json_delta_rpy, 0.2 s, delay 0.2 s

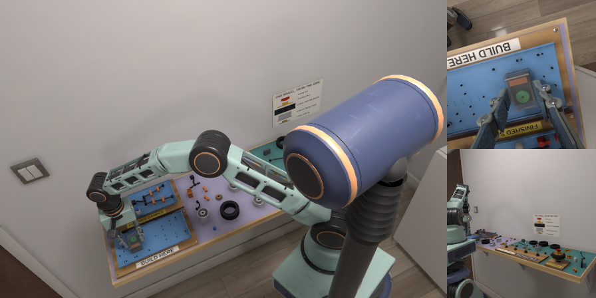R 539 373 58, 0 0 -100, 35 94 0, 41. Base. Camera -161 460 1005, 57 -43 -70, -68 -72 -11

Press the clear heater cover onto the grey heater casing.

{"arm": {"grip": 0.40}}
